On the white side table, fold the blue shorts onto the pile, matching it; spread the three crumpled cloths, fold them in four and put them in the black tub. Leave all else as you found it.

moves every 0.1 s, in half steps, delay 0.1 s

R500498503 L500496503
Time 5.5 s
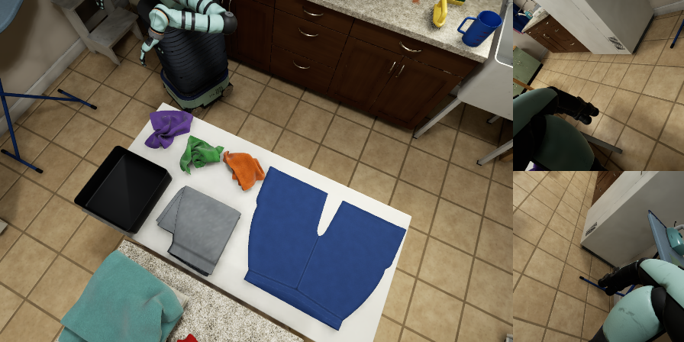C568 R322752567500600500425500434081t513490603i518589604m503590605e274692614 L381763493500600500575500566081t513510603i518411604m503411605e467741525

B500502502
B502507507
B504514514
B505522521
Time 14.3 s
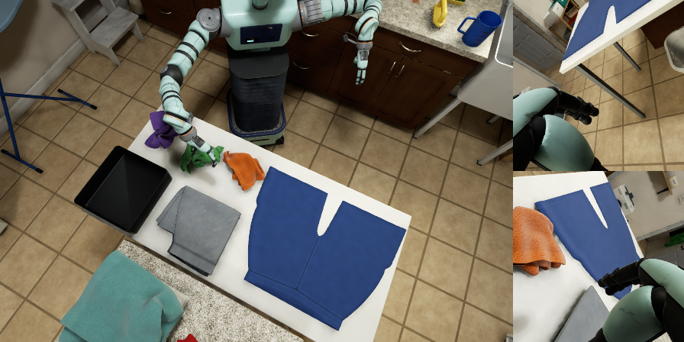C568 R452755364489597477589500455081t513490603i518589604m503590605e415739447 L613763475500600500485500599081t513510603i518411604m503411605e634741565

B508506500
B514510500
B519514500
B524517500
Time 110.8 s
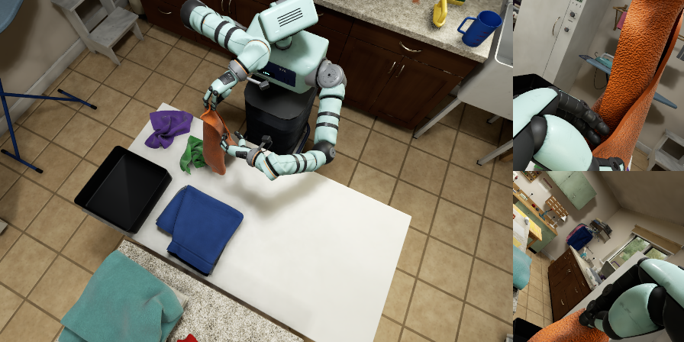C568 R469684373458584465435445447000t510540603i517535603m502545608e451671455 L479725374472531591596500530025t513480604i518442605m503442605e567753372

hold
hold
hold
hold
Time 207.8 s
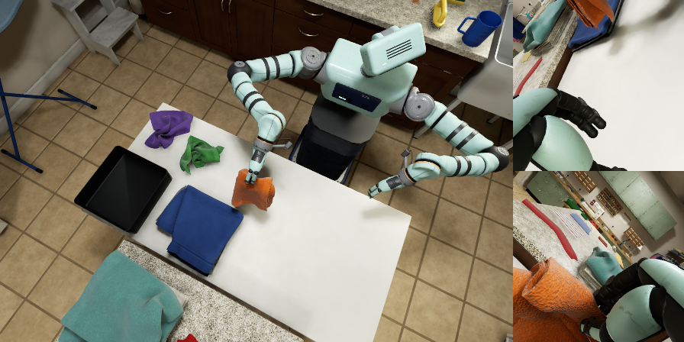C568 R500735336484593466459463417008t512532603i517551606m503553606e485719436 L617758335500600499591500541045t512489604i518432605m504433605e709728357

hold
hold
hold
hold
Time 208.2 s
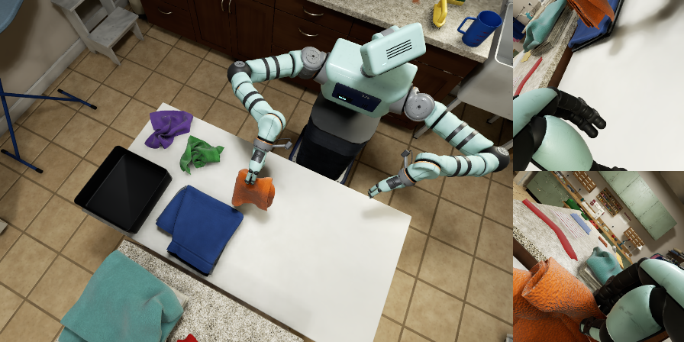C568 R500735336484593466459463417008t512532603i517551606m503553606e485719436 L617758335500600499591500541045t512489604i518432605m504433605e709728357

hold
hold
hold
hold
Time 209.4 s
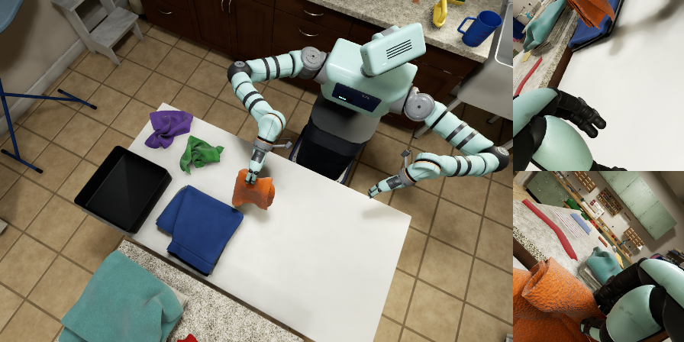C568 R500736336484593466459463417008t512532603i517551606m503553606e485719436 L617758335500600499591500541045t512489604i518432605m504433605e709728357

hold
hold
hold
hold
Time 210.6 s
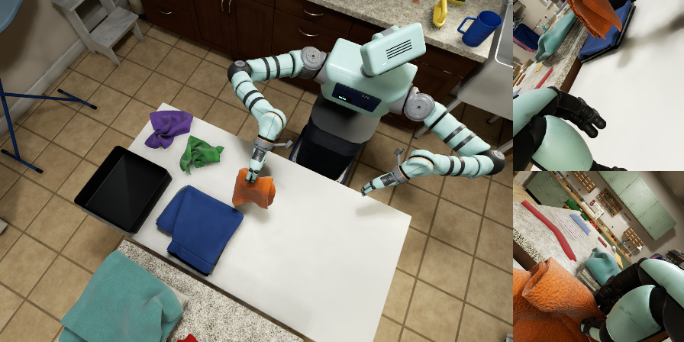C568 R501732336484593466459463417008t512532603i517551606m503553606e486718436 L606759338485599492589517542045t512489604i518432605m504433605e707733354

R505478504 L442506522487498527500
R504476505e505486496 L438506523486498528500
R504476505 L436506524484498529500
R505476504 L433508524483498532500
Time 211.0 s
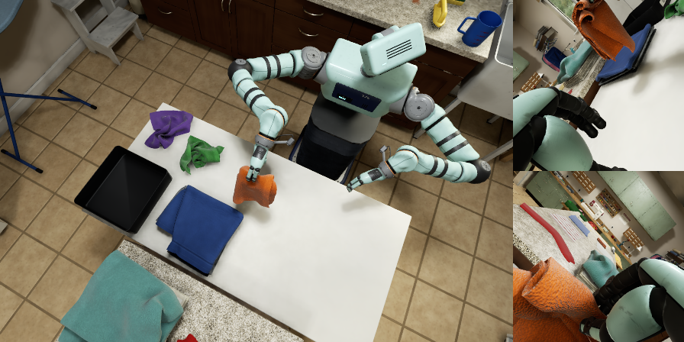C568 R502728336484593466459463417008t512532603i517551606m503553606e486715436 L593760341468593482584537540045t512489604i518432605m504433605e699745350

R505474504 L432508525483498532500
R504474502 L433508524483498532500
R505474504 L432508525483498532500
R505474504 L433508524483498532500
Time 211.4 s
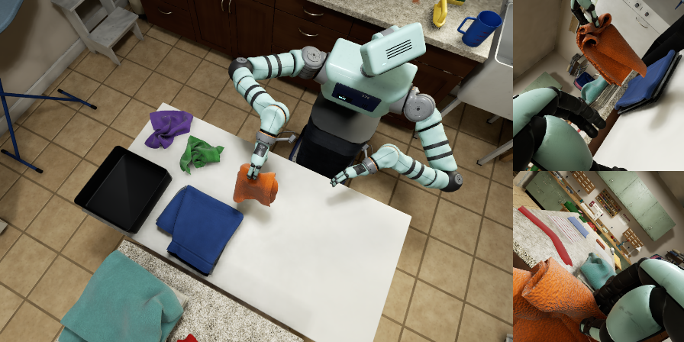C568 R502724336484593466459463417008t512532603i517551606m503553606e487713435 L577762346447580472572560536045t512489604i518432605m504433605e685766349

R505476504 L435508522485496531500
R505476504 L436506521484496529500
R504476505 L439506522486498528500
R505478504 L445508520487498527500
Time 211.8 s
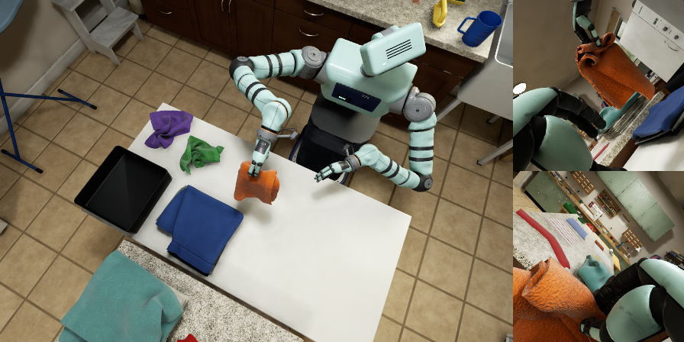C568 R503719337484593466459463417008t512532603i517551606m503553606e488711434 L562764350432563463556577530045t512489604i518432605m504433605e671785358

R505480504 L450506516488498524500
R504482502 L456504514488498521500
R504486502 L463504514490498517500
R504490502 L480502510494500512500
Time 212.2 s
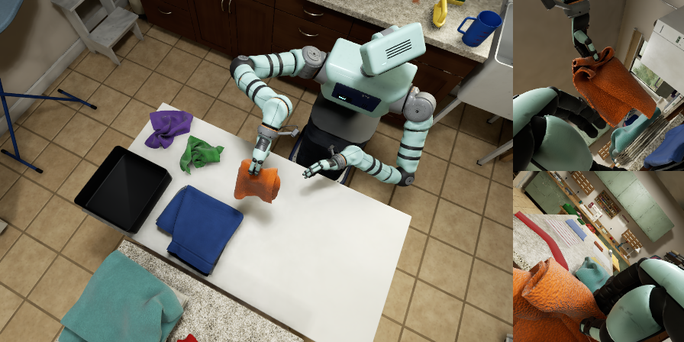C568 R504716337484593466459463417008t512532603i517551606m503553606e489710434 L552765353424549457543587524045t512489604i518432605m504433605e662795367

L495498504
hold
hold
hold
hold
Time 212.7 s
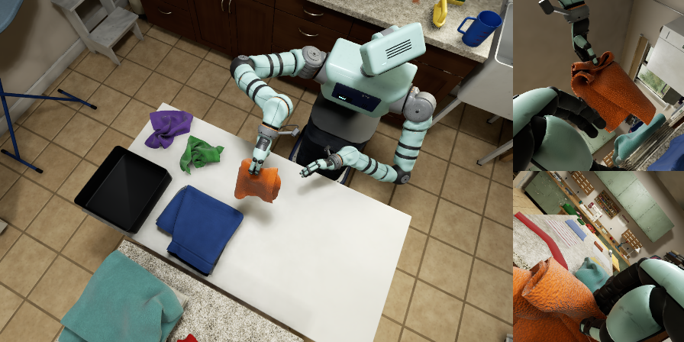C568 R504716337484593466459463417008t512532603i517551606m503553606e489710434 L551766353423547457541588523045t512489604i518432605m504433605e661796368

R504496502 L503496500
hold
L503496500
hold
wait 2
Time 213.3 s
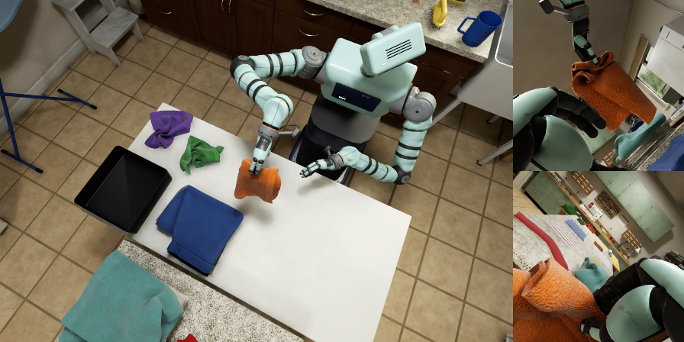C568 R504716337484593466459463417008t512532603i517551606m503553606e489710434 L551765353423547457541588523045t512489604i518432605m504433605e662796368

hold
hold
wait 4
R507504490498500501500 L516492495503502493500e515478477
R512510476497500502500 L530484491506504488500e530462459
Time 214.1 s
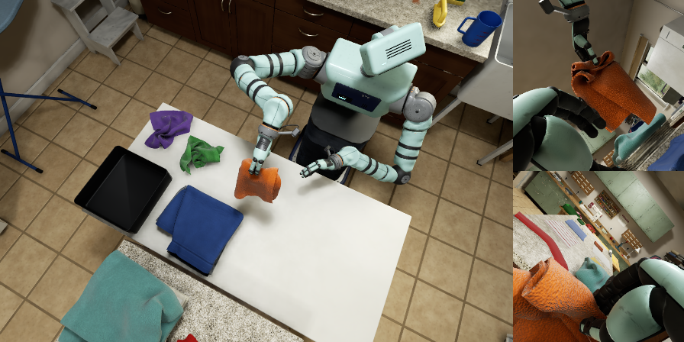C568 R504716336484593466459462417008t512532603i517551606m503553606e489710433 L551765353423548457542588523045t512489604i518432605m504433605e663794366

R517514468495500504500 L539480486507506485500
R519516464492500503500 L544480486507506483500
R520518463492500503500 L549478486508508480500
R520520463492500503500 L551478485509508479500
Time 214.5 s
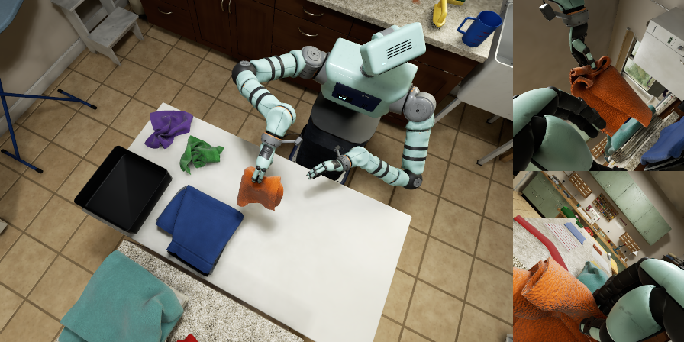C568 R507720329482591463460459418008t512532603i517551606m503553606e492713427 L560762350428559463553581525045t512489604i518432605m504433605e672783356

R521522460492500503500 L555478485509508479500
R520526459494500505500 L559478482511510477500e570402464
R521528458492500506500 L560482481512510476500e574390473
R524528458491500504500t506534480 L560486481511510475500
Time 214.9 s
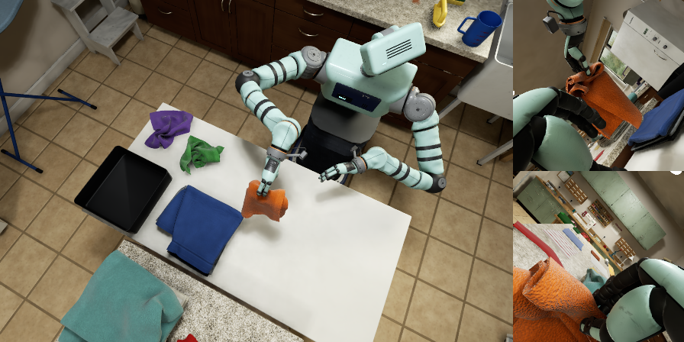C568 R511726319480589459461454420008t512532603i517552606m503553606e496717419 L573759346437573473568569527045t512489604i518432605m504433605e687763349

R523528461492500503500 L560488481510510473500
R522530462492498503500 L562492480511510470500
R520530463492498503500 L562494480511510467500
R520532463492500503500i499471485 L562494480510510466500
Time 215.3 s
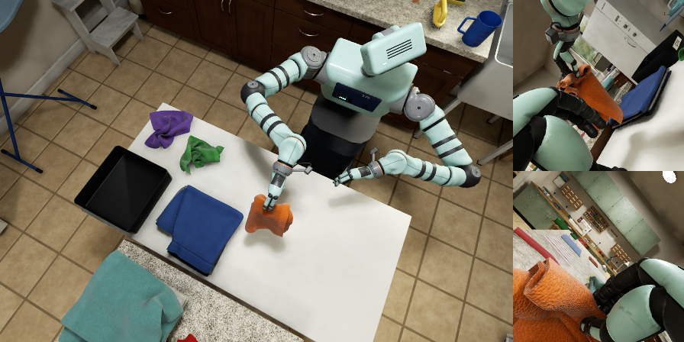C568 R516733309478586455463449422007t512532603i517552606m503553606e500722412 L587758342452586483582550526045t512489604i518432605m504433605e701739351

R521532465 L559494479508508467500
R521532468494500502500 L558494481509508469500
R519530472494500502500m501483492 L557494483509510469500
R517528473494500502500e527516476 L554496486508510470500
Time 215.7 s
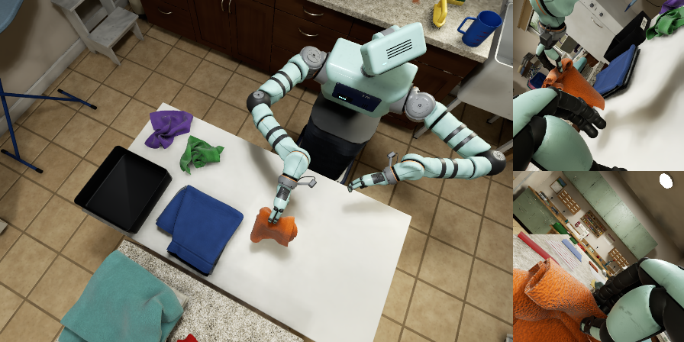C568 R520741301477584452463446424007t512533603i517552606m503553606e506727406 L601758337474596492593528523045t512489604i518432605m504433605e707726356

R515528477495500504500e525514480 L549496486507508473500
R515526479495500504500t506534480 L545496487507506475500
R512522482 L539496489505506476500
R509518486496500501500 L535496490505506479500
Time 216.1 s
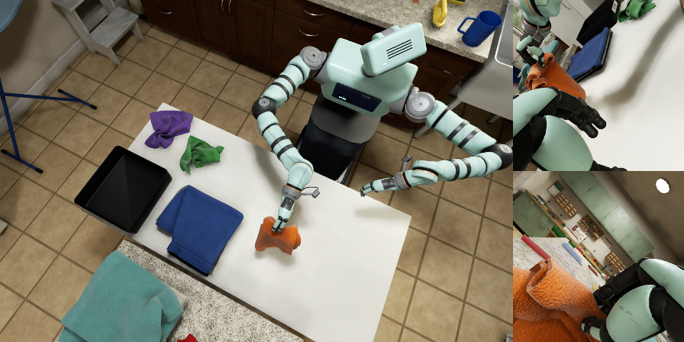C568 R524747295475583449464444426007t512533603i517552606m501552606e511730402 L612758333493600498598508518045t512489604i518432605m504433605e708722357

R505508494 L519496496503504488500
R501500502
Ri499470485
hold
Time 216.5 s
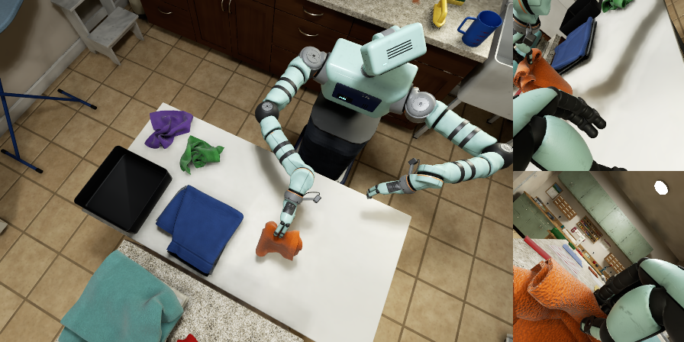C568 R525750293475582448464443426007t512533603i517552606m501553606e512731401 L616758332500600500599500515045t512489604i518432605m504433605e708722357

L500496503
Ri499470484
Rt506535479
R498494504
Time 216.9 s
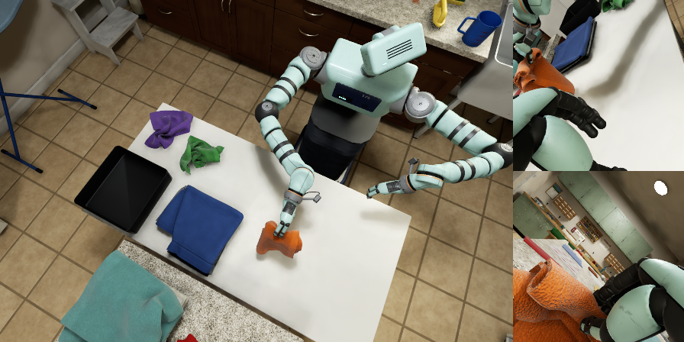C568 R525750293475582448464443426007t512532603i517552607m501552606e512731401 L616758332500600500599500515045t512489604i518432605m504433605e708722357

hold
hold
hold
hold
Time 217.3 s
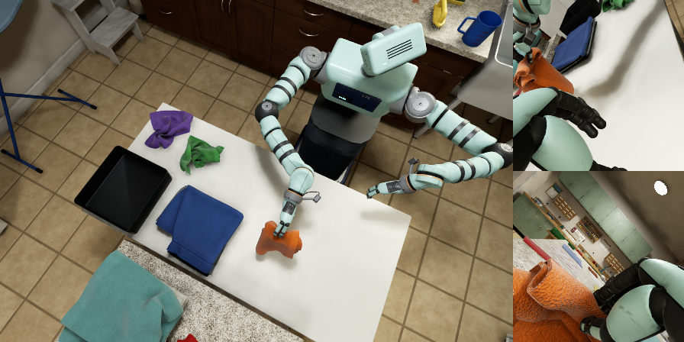C568 R525749293475582448464442426007t512533603i517552607m501552606e512731402 L616758332500600500599500515045t512489604i518432605m504433605e708722357

R503510515500500500500
R510522527502500499500
R513528532
R516532535502500499500
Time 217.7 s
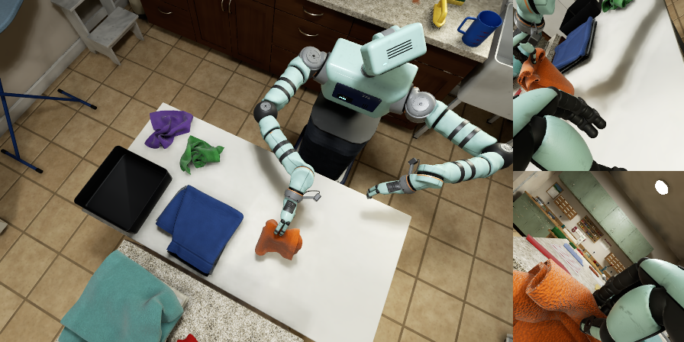C568 R526753297475582449464443426007t512533603i517552607m501552606e509734403 L616758332500600500599500515045t512489604i518432605m504433605e708722357

R517536540503500498500
R518540542503500498500e487518512
R519542543503500498500
R520542545506500498500
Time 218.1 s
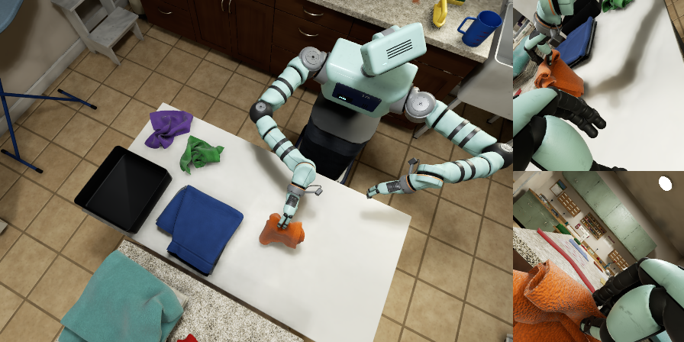C568 R530762305476584451464445425007t512532603i517552607m501552606e506738407 L616758332500600500599500515045t512489604i518432605m504433605e708721357

R521546546508500497500
R522546548506500495500
R522546551506500495500e491524511
R523546552508500497500e493522510
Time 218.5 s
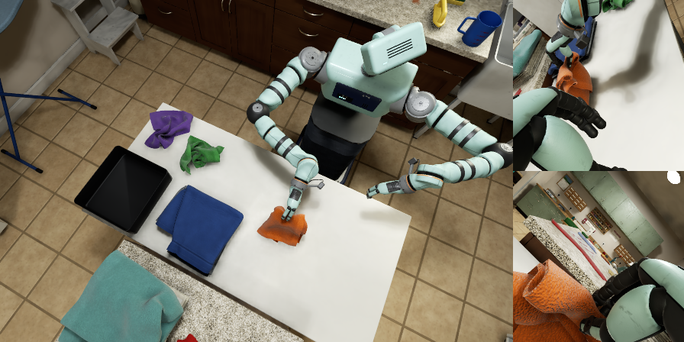C568 R536774316479587455462450422007t512532604i517552606m501552606e503744410 L616758332500600500599500515045t512489604i518432605m504433605e708722357

R523544552509500496500e494524509
R524542554511500495500e496524508
R524542554513500493500
R526540553513500493500
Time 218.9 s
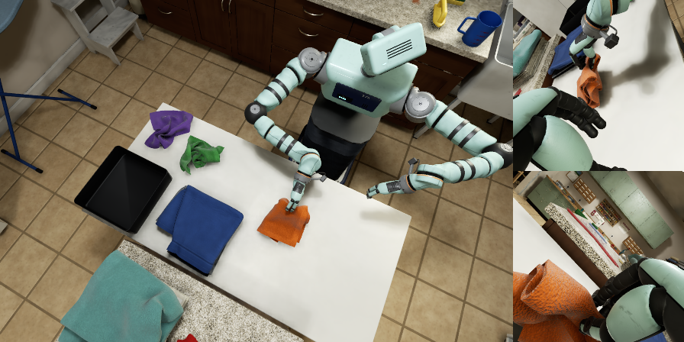C568 R541784328482591462461458418007t512531604i517551606m501551606e501750413 L616758332500600500599500515045t512489604i518432605m504433605e708722357

R526534553515502494500m503484492
R524530554515502494500
R523524552514500492500e497510507
R524520550517500490500
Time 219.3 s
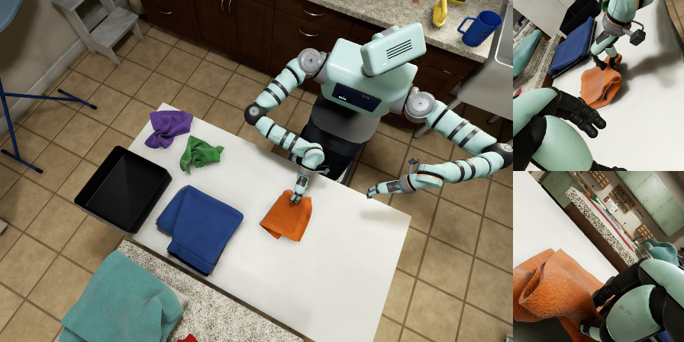C568 R546791338486595471459468415007t512531604i517550606m500550606e501754415 L616758332500600500599500515045t512489604i518432605m504433605e708722357

R522516548519500492500
R520514545517500493500i499471485
R518510542515500494500t506538477
R516506535513500493500
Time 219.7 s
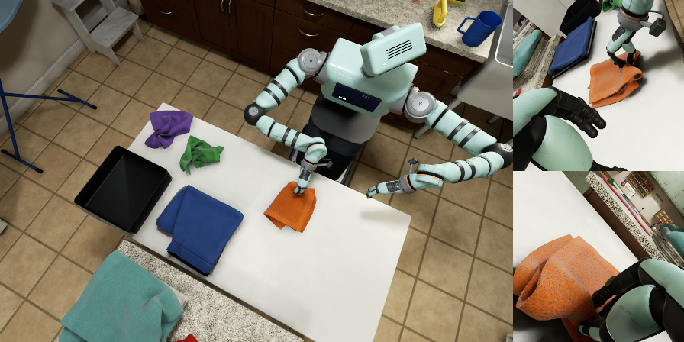C568 R551795348492598483457481412007t512530604i517549606m500549605e500756415 L616758332500600500599500515045t512489604i518432605m504433605e708722357

R511502522t506539477
hold
hold
R500498503m504486493
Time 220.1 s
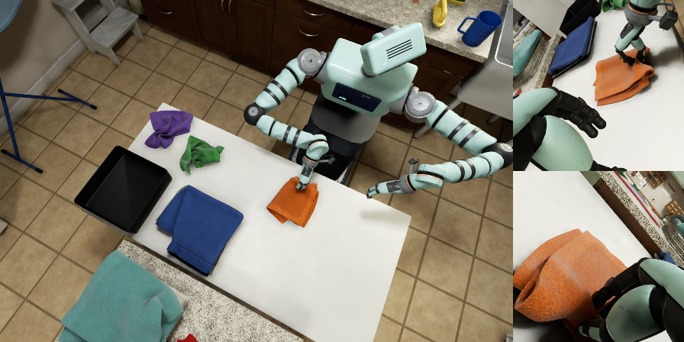C568 R553796352494599487457485411007t512529605i517549606m500549605e500756415 L616758332500600500599500515045t512489604i518432605m504433605e708722357

hold
R497488500503500500500
R493466493506500498500
R491446487506500495500
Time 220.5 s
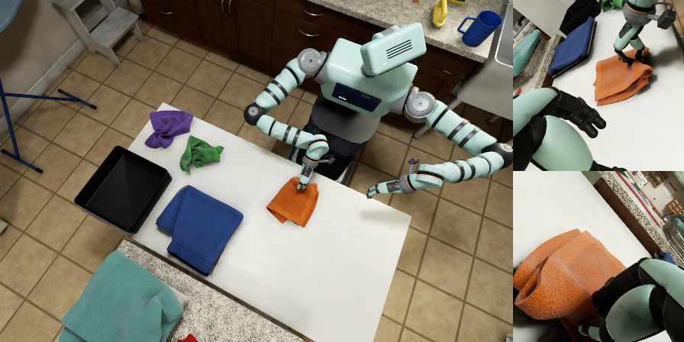C568 R552793351494599489457488411007t513529605i518549606m503550606e500754415 L616758332500600500599500515045t512489604i518432605m504433605e708722357

R491434487508500494500
R487428489511500495500e496444491
R489424491513500493500
R491422494515500494500
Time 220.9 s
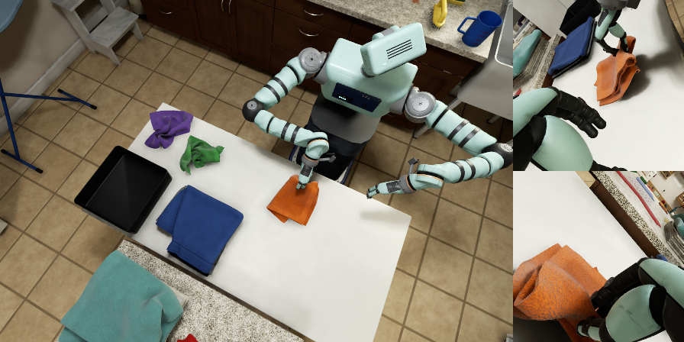C568 R550779348499600497456496410007t513529605i517548606m504549605e499742413 L616758332500600500599500515045t512489604i518432605m504433605e708722357

R492424499519500492500i498472485
R494426505523500488500
R495428511528500487500
R497432517528500487500t505541476m500486493
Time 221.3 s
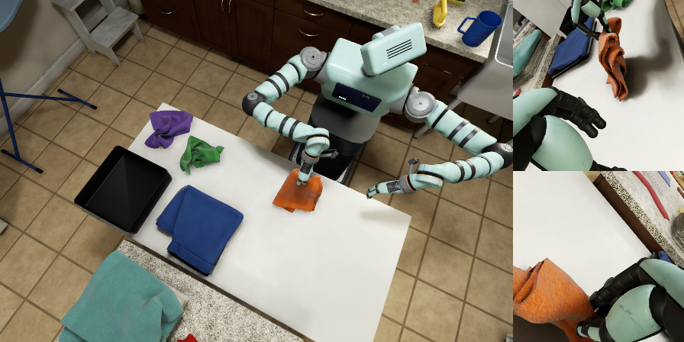C568 R549763349506599514457515411007t513528605i518547606m504548605e500729412 L616758332500600500599500515045t512489604i518432605m504433605e708722357

R500436520527500486500
R502442523527500486500
R502448526525500487500t506543475
R502456526522500489500
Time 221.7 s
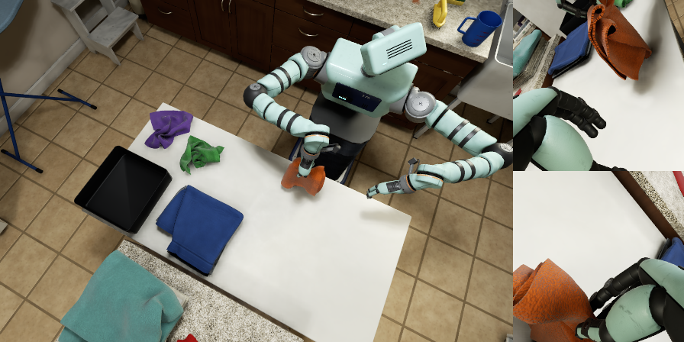C568 R550751354516593533459537416007t513527606i518546605m500546604e501718412 L616758332500600500599500515045t512489604i518432605m504433605e708722357

R503464528519500492500i498474485
R504472522514500492500e506486498
R501486512508500497500
Ri498474485
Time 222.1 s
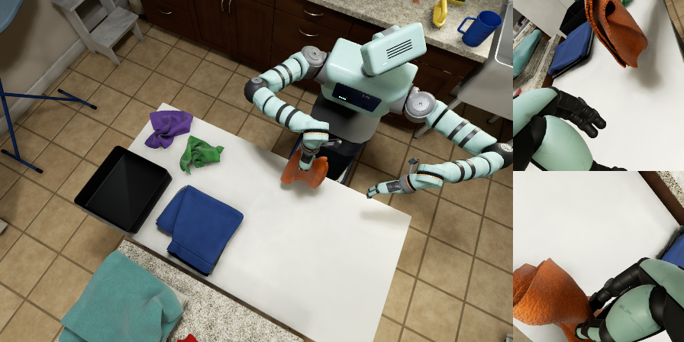C568 R550745358520588542462547420007t513526606i518546605m501546604e502714413 L616758332500600500599500515045t512489604i518432605m504433605e708722357

hold
hold
hold
hold
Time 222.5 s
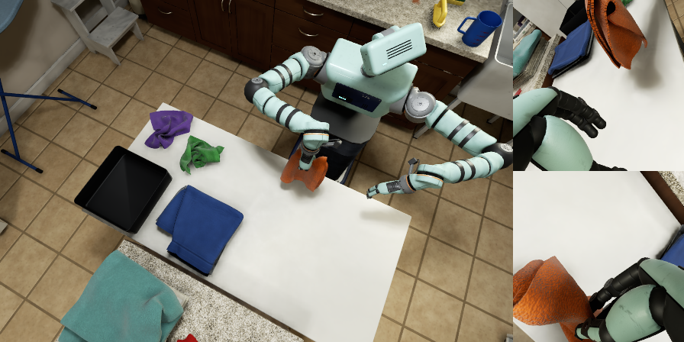C568 R550746358520588542461547420007t513526606i518546605m501546604e502714413 L616758332500600500599500515045t512489604i518432605m504433605e708722357

hold
R500498503
hold
hold
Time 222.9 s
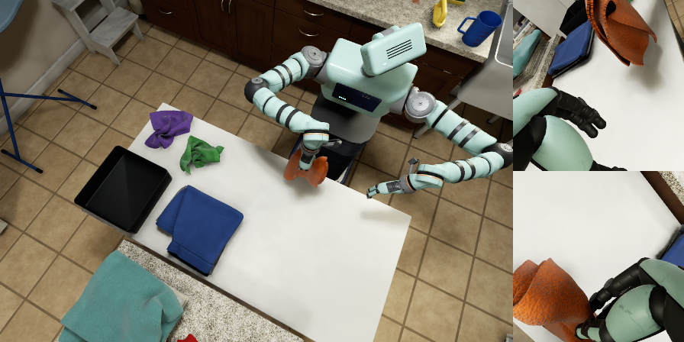C568 R551746358520588542461547421007t513526606i518546605m501546604e502714413 L616758332500600500599500515045t512489604i518432605m504433605e708722357

hold
hold
hold
hold
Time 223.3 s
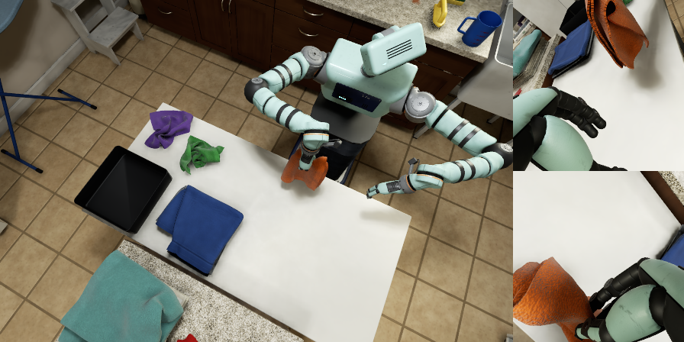C568 R551746358520588542461547420007t513526606i518546605m501546604e502714413 L616758332500600500599500515045t512489604i518432605m504433605e708722357

R483514480494500502500
R465536451489500505500
R451570419483500507500
R444602395478500511500
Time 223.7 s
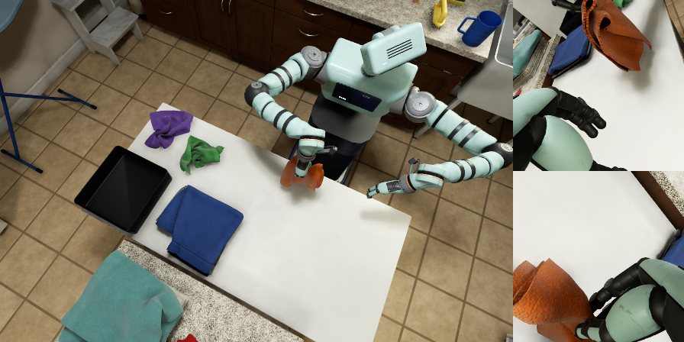C568 R543757344517593534460538417007t513527606i518546606m501546604e503722410 L616758332500600500599500516045t512489604i518432605m504433605e708722357

R441628385472500513500m504488494
R442638386469500515500
R446626398469500515500
R452606414471500514500 L501496504
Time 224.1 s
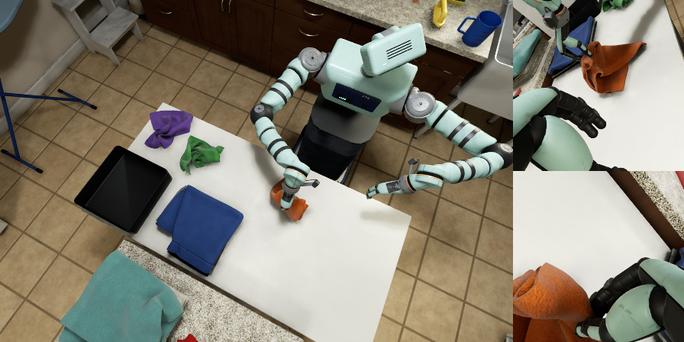C568 R532783322509598518457520412007t514528606i518547606m508547605e510745404 L616758332500600500599500516045t512489604i518432605m504433605e708722357

R466578436473500514500
R477550458478500511500
R488524479486500508500
Ri497472484
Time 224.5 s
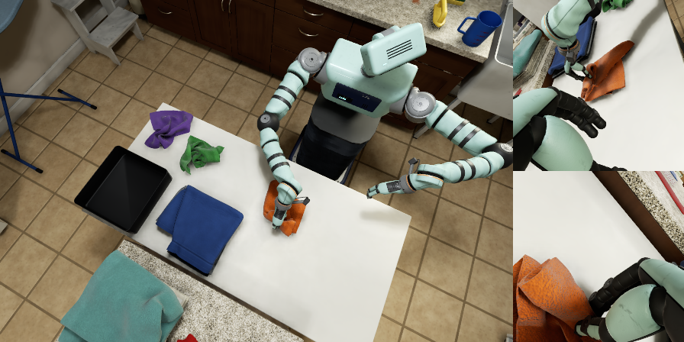C568 R526795311502600504456505410006t515528605i518547606m508547606e515751402 L616758332500600500599500515045t512489604i518432605m504433605e708722357

hold
hold
R497502500t504541476
R496500498499500498500t502530485i498483491m496493495
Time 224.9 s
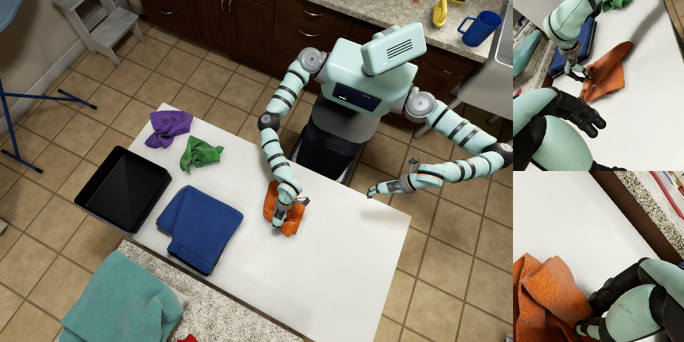C568 R526795310501600504456504410007t515528605i518547606m508547606e515752402 L616758332500600500599500515045t512489604i518432605m504433605e708722357

R496498498t499504497i500504499m496508500
R496498498t498485499i499518499m497518499
R496498498t498481499i498520499m498519499
R497496500t498479499i498519498m499517499
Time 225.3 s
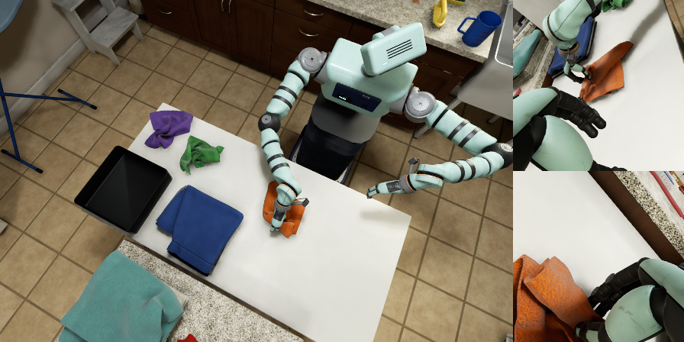C568 R526795309502600504456504410029t514520604i518561606m504562605e515751402 L616758332500600500599500515045t512489604i518432605m504433605e708722357

R498494501t499483499i499509499m499507500
R498492501t499487499i500502500m500501500
R498490501498500501500i501498500
R497488500497500502500i501498501
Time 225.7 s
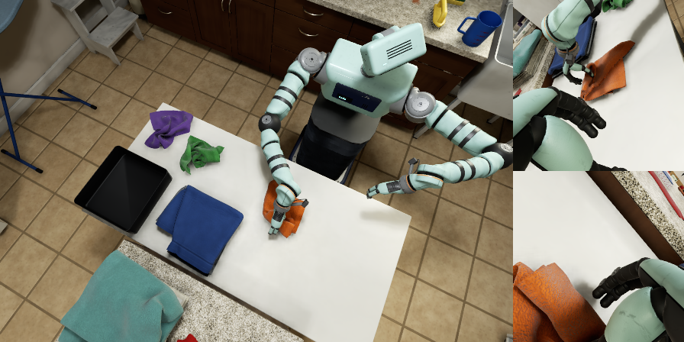C568 R525794309502600503456503410053t512504603i517570605m503569605e516751401 L616758332500600500599500515045t512489604i518432605m504433605e708722357

R497484500t500499500
R497480500496500501500t500506501
R497474500496500501500t501508501
R497470502497500502500
